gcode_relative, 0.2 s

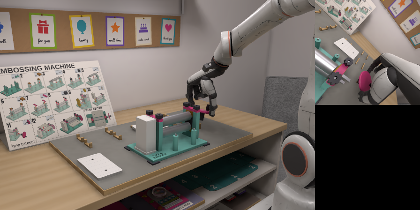R 559 -180 104, -1 -17 -99, 100 0 -1, 49, tips 21 18 177, 21 114 178, 9 64 89, -15 61 80, -31 60 72. Base. Camera -160 634 415, 75 -61 -27, -63 -78 2

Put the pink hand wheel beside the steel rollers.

G91 G1 X-7.6 Y0.0 Z2.6 A10.3 B0.5 C-0.5 S33.8
